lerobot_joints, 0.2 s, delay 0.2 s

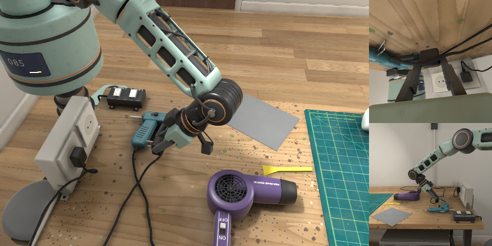R joints -55 82 11 43 -26 94 -14, 399 483 48, -7 -64 -77, 99 -14 3, 39. Torso joints 168. Camera 845 628 629, -67 -11 -74, -14 99 -2
{"j1.pos": -54.7, "j2.pos": 81.8, "j3.pos": 11.0, "j4.pos": 43.3, "j5.pos": -26.2, "j6.pos": 93.8, "j7.pos": -13.7, "grip.pos": 48, "t1.pos": 168.4}

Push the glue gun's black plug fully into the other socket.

{"j1.pos": -59.3, "j2.pos": 71.9, "j3.pos": 5.2, "j4.pos": 59.2, "j5.pos": -31.4, "j6.pos": 84.9, "j7.pos": -0.6, "grip.pos": 36, "t1.pos": 168.3}
